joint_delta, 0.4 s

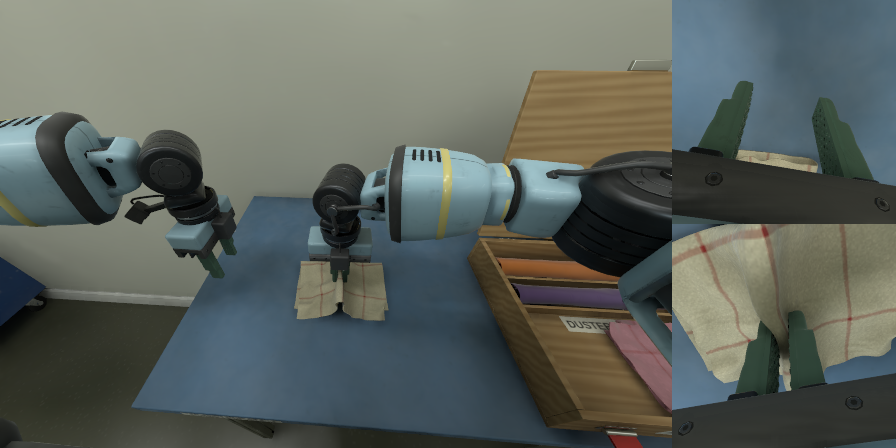R joints 127 8 -102 88 -82 80 76, 488 23 50, 0 -1 -100, 4 -100 1, 9. L joints 139 52 -108 113 100 -83 -31, 468 252 100, -1 0 -100, 100 1 -1, 46. Torso joints 380. Base. Head 5 42. Camera 207 7 449, 74 6 -67, 9 -100 0

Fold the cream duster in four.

R544531533533538541507496 B500500500 E500500
